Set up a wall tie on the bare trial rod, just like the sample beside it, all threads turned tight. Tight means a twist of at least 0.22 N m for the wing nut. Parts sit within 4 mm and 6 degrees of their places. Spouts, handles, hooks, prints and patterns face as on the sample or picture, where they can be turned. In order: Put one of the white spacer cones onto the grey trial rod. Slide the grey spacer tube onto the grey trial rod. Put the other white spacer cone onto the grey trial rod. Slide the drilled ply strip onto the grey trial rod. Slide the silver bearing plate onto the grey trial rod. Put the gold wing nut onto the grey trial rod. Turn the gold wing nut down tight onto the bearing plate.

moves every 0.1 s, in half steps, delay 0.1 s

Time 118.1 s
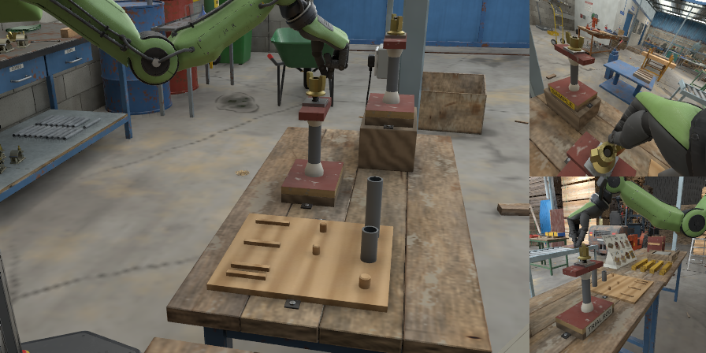C522 R533566558501596526600500498000t518542625i517552626m507543574r490541566e445551521

R448508488t498512496i502487496m500500497r500500497
R451504510500494500500t499511497i501491497
R459502525500490500500t499507498i501494498m500500497r500500497
R472504536500486502500t500504498i501497499m500500497r500500497
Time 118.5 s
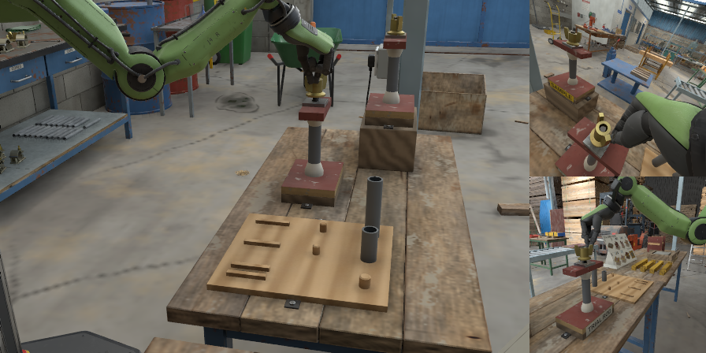C522 R525567556501597526600500499000t516542625i517552626m507543572r490541563e440556519

R487502544500484500500t500503498m500500498r500500499
R506502548500486500500t500505498i501494498m500501500
R521502546500490500500t500512495i502487495m500500499r500501500
R536504534t501517494i503485494m500500497r500501498
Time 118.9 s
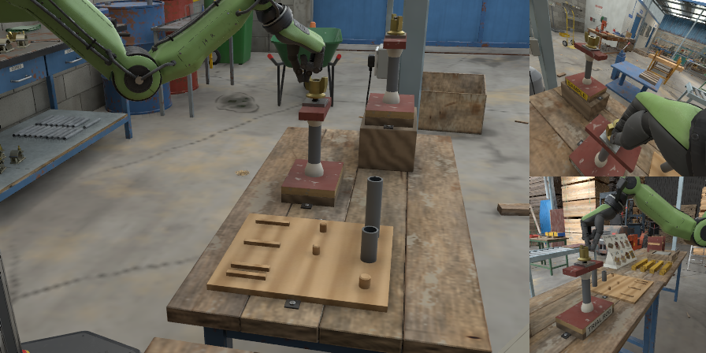C522 R521567563498597526600500509000t516541625i517552626m507543569r490541561e438556524

R545504519500500500500t501517494i503484494m500500497r500500497
R546504499500506500500m500500497r500501497
R542502481500510500500i496487494m500500497r500501497
R532502464500514500500t503509497i495493497
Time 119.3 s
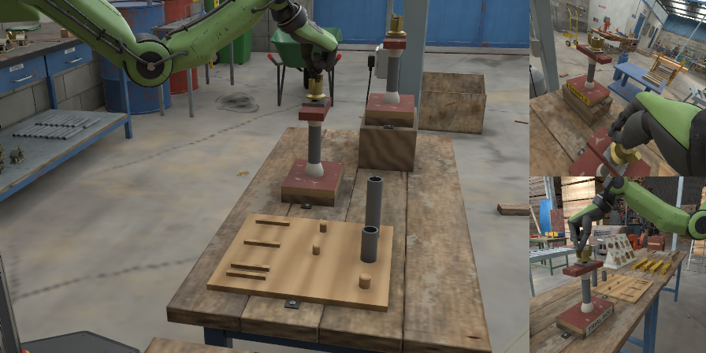C522 R530568567497597526600501508000t514546623i524544624m507544566r490542558e445549526

R521502453500514498500t501496501i494507502m500501499
R500502450500512498500t503496501m500500504r500499503
R482504452500510500500t503496501m500500506r500498506
R466504464500508500500i499505502m500499507r500498507
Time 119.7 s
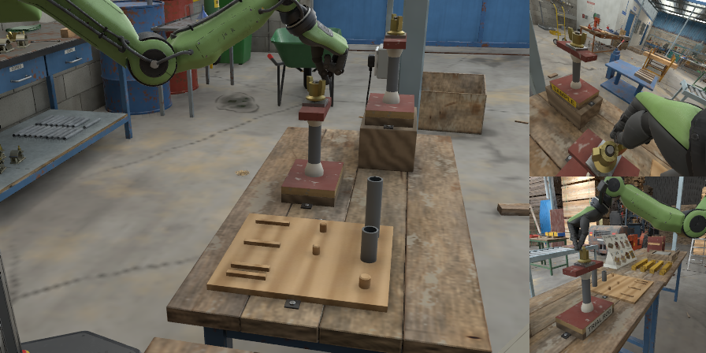C522 R533568560500597526600500501000t509545623i519547624m507544565r490542557e445550522

R457504479m500500505r500499505
R459504495500498500500i500505502r500500503
R464502506500494500500t504501500i501500500r500500501
R473502511500494502500t505504499i502493497m500500498r500500498
